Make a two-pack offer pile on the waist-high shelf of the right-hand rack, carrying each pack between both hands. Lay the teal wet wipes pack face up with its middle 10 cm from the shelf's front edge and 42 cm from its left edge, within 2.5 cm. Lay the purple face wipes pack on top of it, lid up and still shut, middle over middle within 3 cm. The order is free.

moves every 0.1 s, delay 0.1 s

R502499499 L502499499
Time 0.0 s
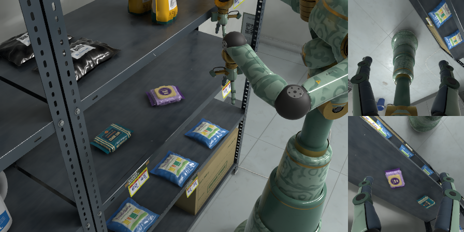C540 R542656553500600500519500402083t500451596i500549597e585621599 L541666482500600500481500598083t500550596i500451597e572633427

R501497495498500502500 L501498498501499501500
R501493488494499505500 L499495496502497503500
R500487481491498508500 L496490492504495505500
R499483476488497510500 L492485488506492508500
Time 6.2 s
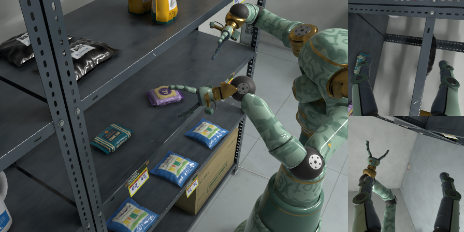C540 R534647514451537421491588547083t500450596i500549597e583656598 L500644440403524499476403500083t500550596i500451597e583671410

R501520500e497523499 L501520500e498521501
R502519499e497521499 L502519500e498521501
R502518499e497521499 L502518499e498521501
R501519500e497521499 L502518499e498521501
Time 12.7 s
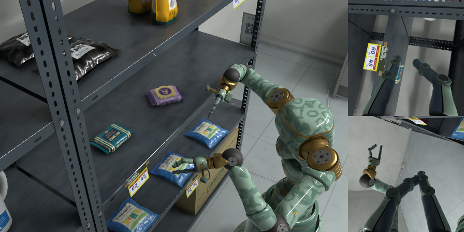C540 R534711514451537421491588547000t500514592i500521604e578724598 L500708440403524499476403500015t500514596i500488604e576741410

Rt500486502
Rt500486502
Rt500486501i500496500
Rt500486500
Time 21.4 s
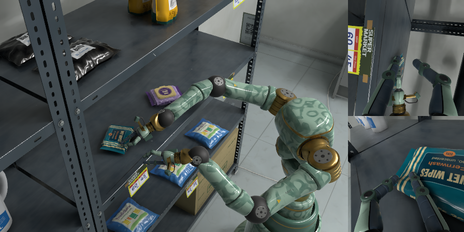C540 R455726488416531456460520590013t500485596i500509603e541704544 L476714456404524515476403503015t500514596i500488604e565738425

R522501504500492499500
R521501503500493499500
R519501503500494500500
R515501503500495500500
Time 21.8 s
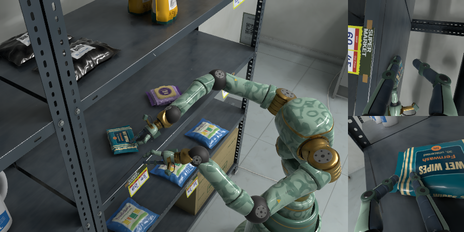C540 R464726489421531447451519585014t500485596i500510604e544703554 L476714456404524515476403503015t500514596i500488604e565738425

R511501502500496499500
R507501500
hold
hold
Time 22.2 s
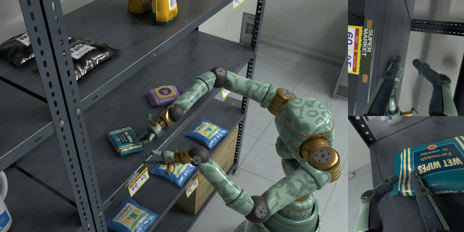C540 R467726490424531443447520582014t500485596i500511604e545702558 L476714456404524515476403503015t500514596i500488604e565738425

hold
hold
hold
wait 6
R504500498500501500500
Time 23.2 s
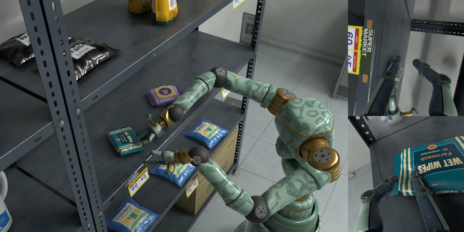C540 R467726490424531443447520582015t500485596i500511604e545702558 L476714456404524515476403503015t500514596i500488604e565738425

R505500496500502500500
R507501492500503500500
R509501488499504499500
R508499489498504499500
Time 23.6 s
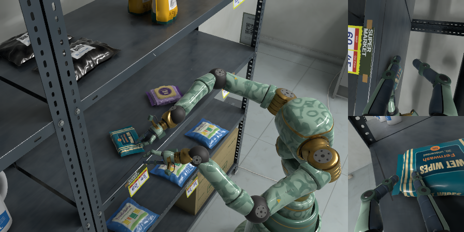C540 R468726487422531446450520584017t500485596i500513604e544704557 L476714456404524515476403503015t500514596i500488604e565738425

R506496491497504498500
R504491495494504495500
R503486498490505493500
R501484501488506493500 L501499501
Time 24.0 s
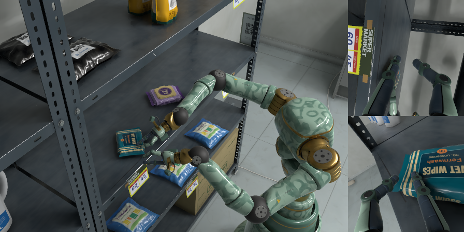C540 R469723484420531449457528586015t500485596i500512604e544704556 L476714456404524515476403503015t500514596i500488604e565738425

R498486504487507492500 L499500502500499500500
R495490509486507492500 L497500504500498500500
R493494512485507492500 L495501505500497500500
R491497514485507492500 L494501506500496500500
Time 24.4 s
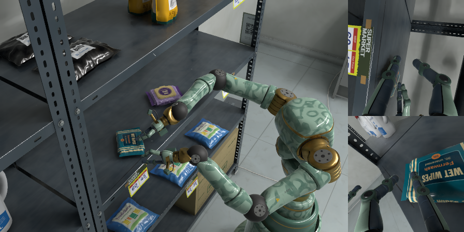C540 R468718487418530451470550581015t500485596i500511604e544704556 L475714457404524513476403503015t500514596i500488604e564738426

R490499515486507493500 L494501507500496500500
R490500515486507493500 L494501507500496500500
R491500515485507492500 L493502506500495500500
R491499515485507492500 L493502506500495499500
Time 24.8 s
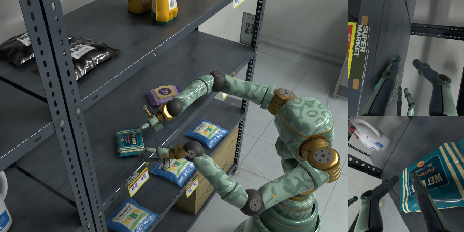C540 R462718494417529453485570570015t500485596i500511604e544707558 L471715460403524506476403501015t500514596i500488604e562737431

R491499515486507493500 L494501507500496499500e494490508
R490499514486507493500e499502498 L494501507500496500500e495485503
R490499514485507493500 L494501505500496500500e496484502
R491498514486507493500 L494501505500496500500e495483505
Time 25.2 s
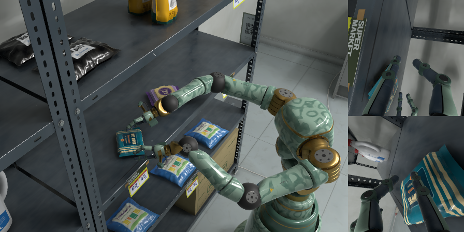C540 R457718500415528456501585553015t500485596i500511604e544709559 L468716463403525500475403500015t500514596i500488604e560733434

R491499514486507492500 L493501506500496500500e495483507
R491500514485507492500 L493501506500496500500e495485510
R492500514486507493500 L494502505500496500500e495487511
R492498513487506493500 L495501505500496500500e496489512
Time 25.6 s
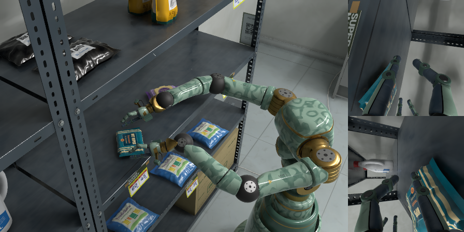C540 R452718507414529458516594531015t500485596i500511604e543711559 L464717465403525494475403498015t500514596i500488604e558726436

R493499512487506493500 L495501505500496500500e496490514
R495499509491505495500 L497500503500497500500
R498499505494503497500 L499499502500498500500
R501499502
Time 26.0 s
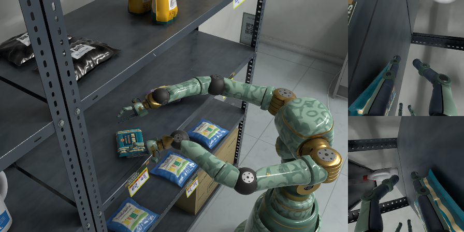C540 R449718512413530460526595514015t500485596i500511604e543712558 L461718467404525489475403497015t500514596i500488604e556722441

hold
hold
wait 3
R504499498 L502500499
hold
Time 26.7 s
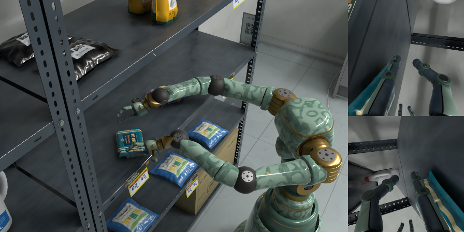C540 R448718513413529460527596512015t500485596i500511604e543712558 L461718467404525488475403497015t500514596i500488604e556722441

hold
hold
R505501501500502500500 L502501500500503499500
R508504504500504499500 L502503502500505499500e500498498
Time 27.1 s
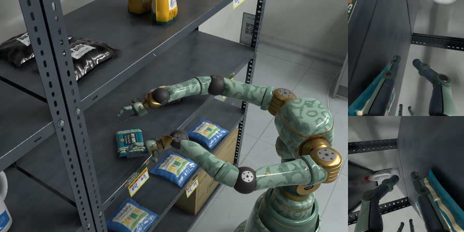C540 R449718512413529460527596512015t500485596i500511604e543712558 L461718467404525488475403497015t500514596i500488604e556722441

R510509506500506499500 L501508503501507499500
R511514507500506500500 L501514503501508499500e500502496
R508517504500504500500 L501518502500506499500
R505518501500503500500 L501517502500503499500
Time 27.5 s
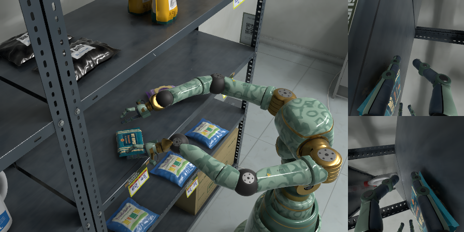C540 R452722515410530467529595510015t500485596i500511604e545714563 L461722469404527498473404499015t500514596i500488604e557723439

R504514497 L501513503
R504508494 L501508505
R504503491 L501503508
R504500488 L500500511
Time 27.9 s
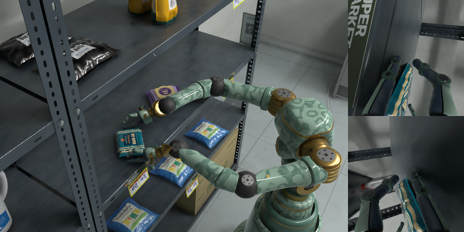C540 R453729515410530470529595509015t500485596i500511604e545718563 L461728471404528500472404500015t500514596i500488604e557725439

R504499487 L500499511
R504498487 L500498511
R504494488 L500494510e498491512
R504490490 L501489508e498488510
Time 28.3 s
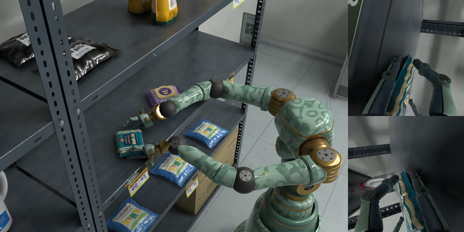C540 R454729510410530470529595509015t500485596i500511604e544718561 L460729476404528500472404500015t500514596i500488604e556725444

R503484493 L502483505e498489509
R503480495 L502481504e499489508
R503484496e498490494 L502484503
R502488497e498492494 L502488502
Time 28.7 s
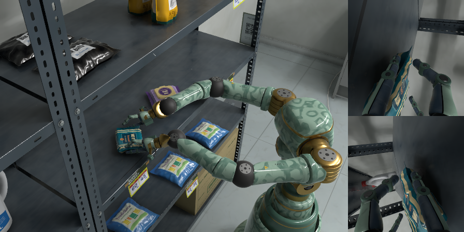C540 R454723508410530470529595509015t500485596i500512604e543715560 L459723478404528500472404500016t500514596i500487604e555720446

R502492497e499495495 L503493501
hold
hold
L502499501
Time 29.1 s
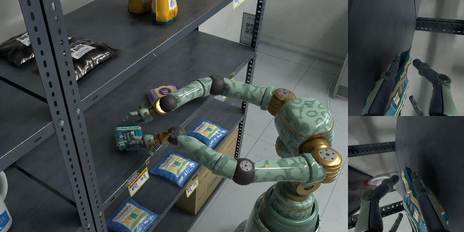C540 R454720508410530470529595509016t500485596i500512604e543713559 L459720478404528500472404500016t500514596i500487604e555718447

hold
R503498498
R506498500500502500500 L504498504500503500500
R510499505500505500500 L505498508500506501500
R516499511500509500500 L506498514501509501500
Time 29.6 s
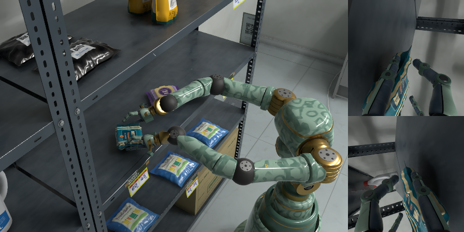C540 R455720508409531471529595509016t500485596i500512604e544713560 L459720479404528502472404501016t500514596i500487604e555718446

R521498517500513500500 L508499520501513500500
R525498520500516500500 L509499523500516500500
R527498521500517500500 L510499525500518500500
R527499521500517500500 L510499526501518500500
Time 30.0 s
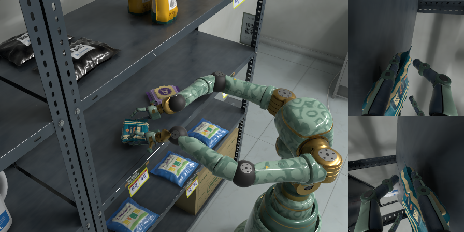C540 R463720516406531488530595504016t500485596i500512604e547714567 L462720486406528519473404506016t500514596i500487604e556719445

R527499521500517501500 L510499527501518500500
R526499520500517501500 L510500527501517500500
R523501518500516500500 L510501525500516500500
R518506513500512500500e502499503 L509505519500512500500
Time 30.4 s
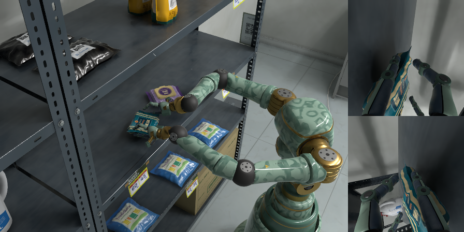C540 R474720526405530513530595496016t500485596i500512604e550714573 L465720498414528543475404512017t500514596i500487604e555718446

R512510508500508500500 L507510513501508501500
R507513503 L505514508
R503515500500502500500 L504515503
R502512499 L504512502
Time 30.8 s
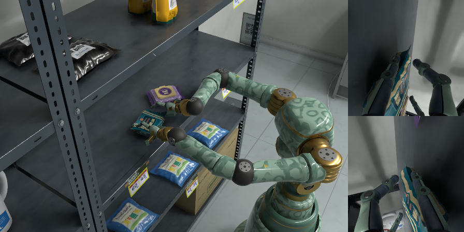C540 R479725531408530524529595492016t500485596i500512604e551715575 L467725503420528553477404516017t500514596i500487604e555721448

R501508498 L504507502
L504503502500501500500
hold
hold
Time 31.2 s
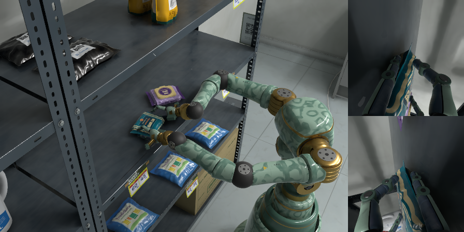C540 R479729531408530525529595492015t500485596i500511604e551717575 L467729504421528554477404516015t500514596i500488604e555723448

R502499500 L502499499
R503499503 L501499496
R505499508 L500499491
R507498512 L498498487
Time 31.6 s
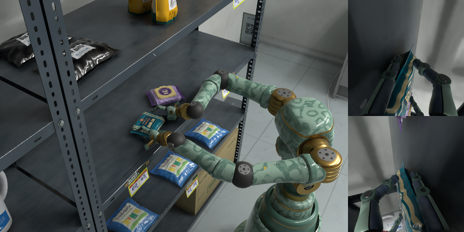C540 R480729532408530525529595492015t500485596i500511604e552717576 L466729503421528554477404516015t500514596i500488604e555723448

R508494513 L497494486
R507488512 L498488487
R504480509500500499500 L501480492
R502474508499499497500 L504474498
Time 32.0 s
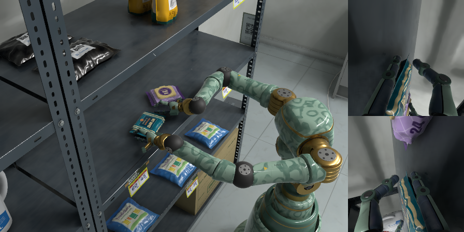C540 R482726538408530525529595492015t500485596i500511604e555717580 L464726498421528554477404516015t500514596i500488604e555722447

R499475511499498494500 L510474506500499500500
R497479516499498490500 L516479513501498500500
R496485521498497487500 L521485517501498501500
R495489525497496485500 L524489520
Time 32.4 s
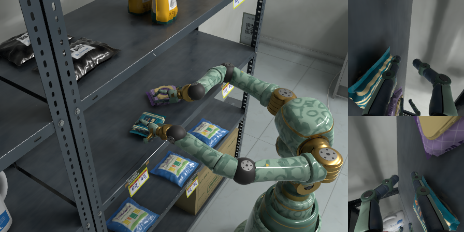C540 R482717543411539523538592491015t500485596i500511604e558712583 L467716500420528553477404515015t500514596i500488604e556716445

R495492527498496483500 L525492521500498501500
R494494526498495483500 L524493522
R494497526498495484500 L524496522501498500500
R494498526498496484500 L524498522501498500500
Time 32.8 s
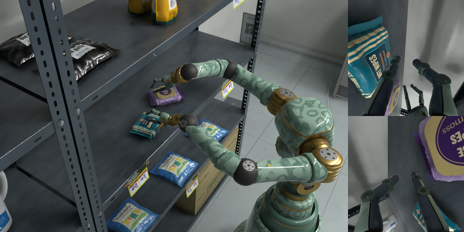C540 R479714555422561515561579491015t500485596i500511604e560709584 L477712509418526551478404514015t500514596i500488604e556715443

R495500526497496483500e494491491 L524499522501498501500
R495501525497496484500e492489488 L523500521
R495501524498496485500 L522500520500498501500
R495501522499496486500 L520500518
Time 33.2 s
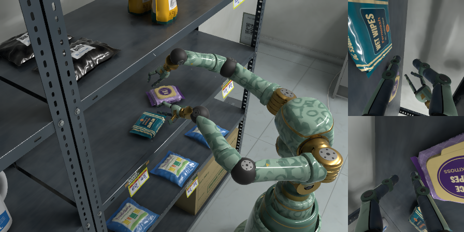C540 R476714567439579507579561492015t500485596i500511604e558706581 L487712519417525549478403512015t500514596i500488604e555717446

R497500516499497490500 L515499513501499500500
R499500509499499494500 L511499508
R501499504500500497500
R502499501 L503499500
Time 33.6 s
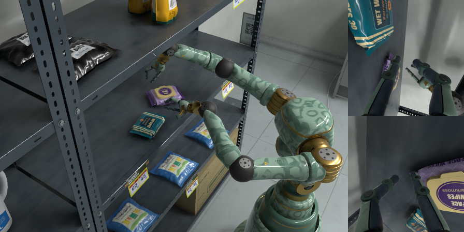C540 R474715574453588503588547495015t500485596i500511604e553702574 L493712526416525548478403511015t500514596i500488604e555718449

R502499500500500500500
hold
hold
R502502500
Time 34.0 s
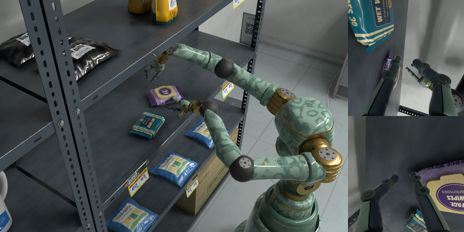C540 R474715575454588502588547495015t500485596i500511604e553702574 L494712526416525548478403511015t500514596i500488604e555718449

R502507501
R502513503
R502517503
R502517500
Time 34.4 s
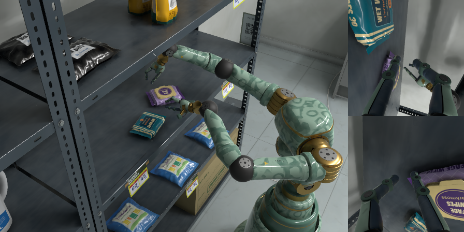C540 R474719576453588503588547495015t500485596i500511604e553704575 L493712526416525548478403511015t500514596i500488604e555718449

R503514496
R504508491
R506502487
R507499483
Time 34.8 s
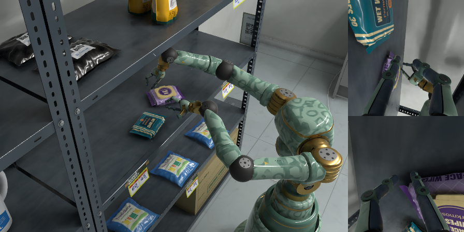C540 R475725574453588503588547495015t500485596i500511604e555707578 L493712526416525548478403511015t500514596i500488604e555718449

R507499481
R508499480
R509499481
R511499483
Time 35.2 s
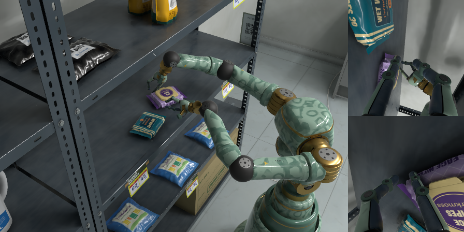C540 R477725567453588503588547495013t500485596i500509603e555708579 L493712526416525548478403511015t500514596i500488604e555718449

R512499484
R513499485
R514499486
R511499490
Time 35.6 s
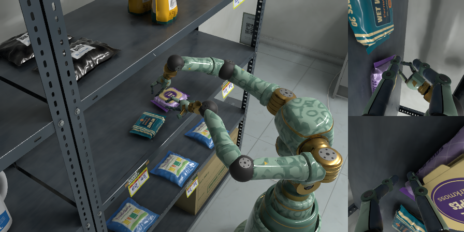C540 R481725560453588503588547495010t500485596i500506603e557708581 L493712526416525548478403511015t500514596i500488604e555718449

R508499494
R505499496
hold
hold
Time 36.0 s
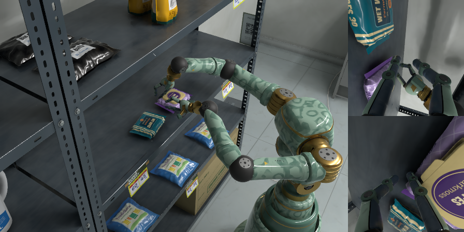C540 R484725557453588503588547495010t500485596i500506603e558709582 L493712526416525548478403511015t500514596i500488604e555718449

hold
hold
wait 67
R504499498
R508499497
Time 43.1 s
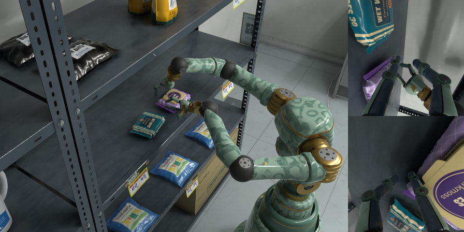C540 R484725557453588503588547495012t500485596i500508603e558709582 L493712526416525548478403511015t500514596i500488604e555718449

R512499495
R515498492
R514496493
R510493495500500501500
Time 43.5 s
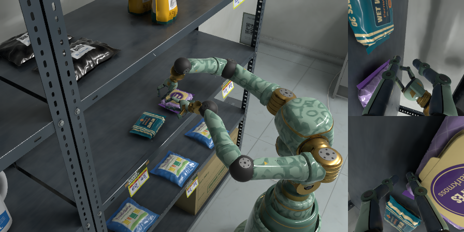C540 R488725555453588503588547495009t500485596i500505603e559709584 L493712526416525548478403511015t500514596i500488604e555718449

R504485498500500504500
R502479502501500507500
R506479508501501510500
R512482512501502513500
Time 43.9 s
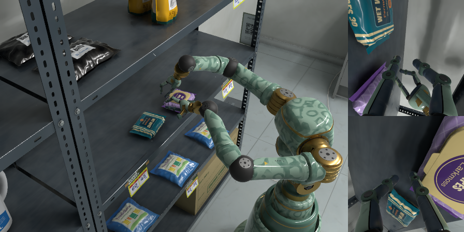C540 R490719555449586503586552495013t500485596i500510604e561708585 L494712526416525548478403511015t500514596i500488604e555718449

R519486515502503516500
R524491518502503517500
R527495519502503518500 L502500501
R527497518502503518500 L502501504500501500500
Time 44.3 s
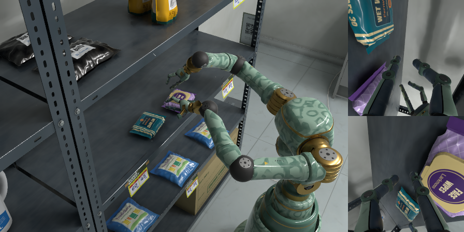C540 R497713562431572508571570493014t500485596i500510604e571710594 L494712526416525548478403511015t500514596i500488604e555718449

R527500518502503518500 L502502507500503500500e500499504
R526503518502503518500 L503502510500504500500e500499506
R526504517502503517500 L503502512500504501500e500498507
R524504516502503516500 L503503511500504501500e499500509
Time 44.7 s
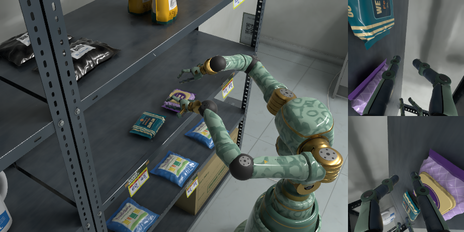C540 R508713570414549513549587493014t500485596i500510604e590716602 L494713529417525551479403512015t500514596i500488604e555718451

R518503512502502512500 L503502508500503500500e500501506
R512501507501501508500 L502500505500502500500e500501505
R506501503 L501499502500501500500
hold
